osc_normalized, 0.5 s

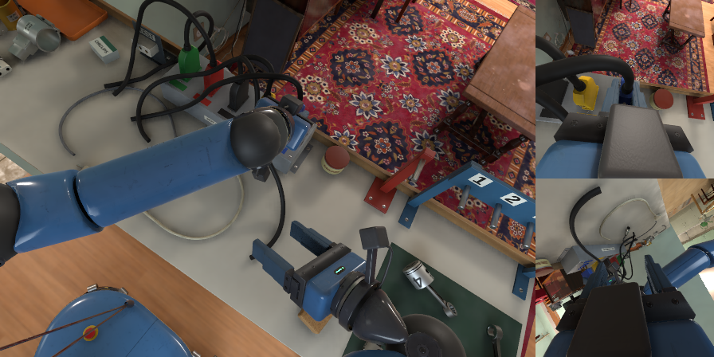R 522 -183 1035, 16 85 -51, -87 37 34, 68. L 760 -62 1003, 80 5 -60, 6 -100 -1, 22. Camera 392 -179 1485, 40 14 -90, 58 -80 13

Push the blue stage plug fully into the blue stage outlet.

[0.002, 0.002, 0.002, 0.000, 0.000, 0.000, -0.45, 0.007, 0.001, -0.143, 0.001, 0.013, 0.005, 0.82]
